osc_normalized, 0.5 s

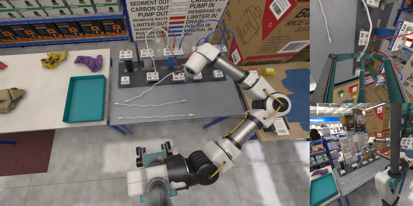R 611 -310 996, 41 -19 -89, 78 -44 45, 6, tips 0 -13 198, 4 6 196, -4 6 196. Base. Camera 155 -18 1739, 35 -5 -93, -16 -99 0

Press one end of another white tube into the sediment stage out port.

[0.337, 0.373, 0.219, 0.450, -0.303, -0.143, 0.67, 0.000, 0.000, 0.000, 0.000, 0.000, 0.000, 0.000, 0.000, 0.000, 0.000, 0.000, 0.000]
